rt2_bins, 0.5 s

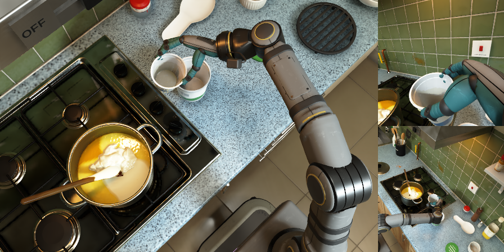R 570 -45 249, 9 79 -61, 98 3 18, 66, tips 13 1 105, 17 81 106, 3 79 106. Camera 263 188 1018, 23 -21 -95, -68 -73 0

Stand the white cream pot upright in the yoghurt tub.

0 132 77 115 131 158 119 94 128 128 128 128 128 128 128 128 128
